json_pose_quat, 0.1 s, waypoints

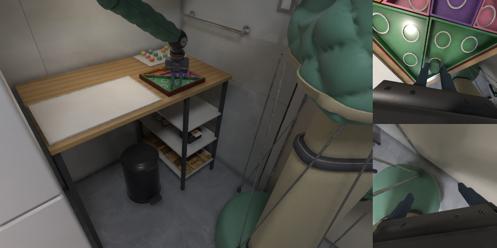R 23 -272 448, 40 -1 -92, -4 -100 -1, 110. L 402 509 894, 0 0 -100, -8 -100 0, 28. Base. Camera -589 511 1405, 79 -5 -62, -3 -100 4
{"right": {"position": [0.023, -0.272, 0.448], "rotation": [0.001, -0.979, 0.021, -0.203], "gripper": 0.110}, "left": {"position": [0.402, 0.509, 0.894], "rotation": [0.000, 0.999, -0.039, 0.000], "gripper": 0.028}, "base": [0.000, 0.000, 0.000]}

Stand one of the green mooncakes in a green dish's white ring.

{"right": {"rotation": [-0.001, -0.979, 0.021, -0.204]}, "left": {"position": [0.402, 0.508, 0.889], "rotation": [-0.001, 0.999, -0.034, -0.003], "gripper": 0.027}}
